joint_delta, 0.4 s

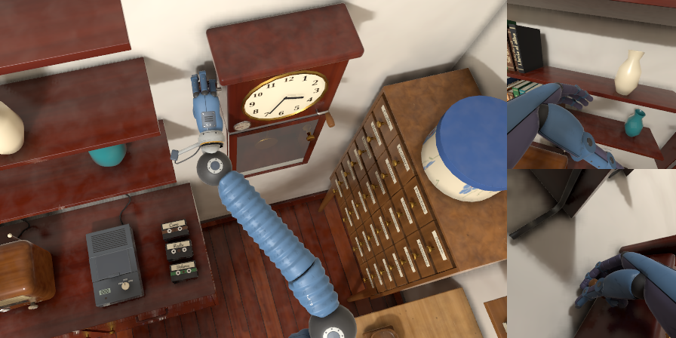R joints -37 119 57 93 -161 35 -94, 865 -521 1578, 91 -13 -40, 40 -6 91, 14, tips 15 27 144, 23 55 142, 6 55 142, -9 32 71. L joints 142 35 -71 101 88 -92 120, 484 12 1756, 45 -66 -60, -86 -51 -9, 116, tips 15 27 139, 23 -111 142, 6 -111 142, -11 -111 137. Torso joints 409. Camera 235 -447 2622, 33 -13 -93, -26 -96 4

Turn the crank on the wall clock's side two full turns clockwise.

R537498485508539502471498t499502500i501500500m500500500r500499500 L500501501501500500500500
